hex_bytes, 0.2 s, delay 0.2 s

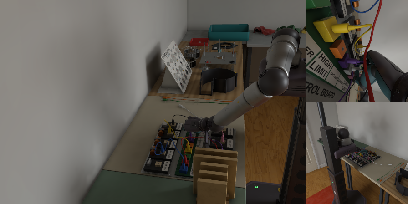R 148 840 1283, 11 68 72, -96 -11 25, 1, tips 15 34 107, 18 56 111, 7 45 63, -10 43 56, -21 42 51. Base. Camera 885, -3 46 89, 100 6 0

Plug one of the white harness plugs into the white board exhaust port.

7F67F980280984D805FFF800800800800800800800800800800800800800800800800800800
